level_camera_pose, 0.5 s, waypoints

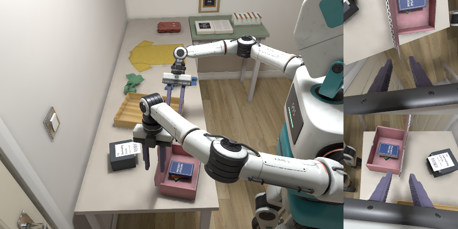R -15 772 904, -13 79 -60, -98 -1 21, 44. L -85 752 568, -3 98 -17, 98 0 -20, 44. Base. Camera 988, -2 66 75, 100 3 0
R496693476487579440402499521044 L479688392497598483598500480044 B500500500

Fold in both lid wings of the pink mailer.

R495704469 L478702392497598483598500479044
